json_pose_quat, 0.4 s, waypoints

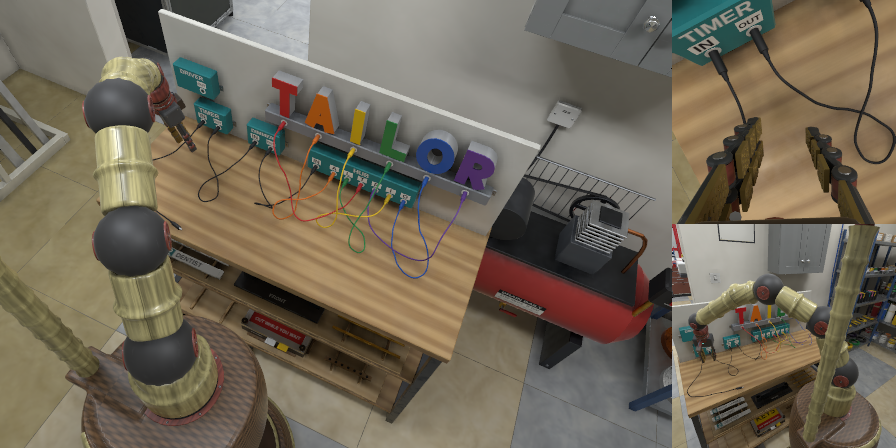R 635 402 105, 22 -8 -97, -41 -91 -2, 46. Base. Camera -144 -344 1164, 55 17 -82, 41 -91 9
{"arm": {"position": [0.635, 0.402, 0.105], "rotation": [0.016, 0.971, -0.210, 0.115], "gripper": 0.046}, "base": [0.000, 0.000, 0.000]}

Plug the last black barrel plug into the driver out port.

{"arm": {"position": [0.541, 0.367, 0.097], "rotation": [0.042, 0.869, -0.486, 0.088]}}
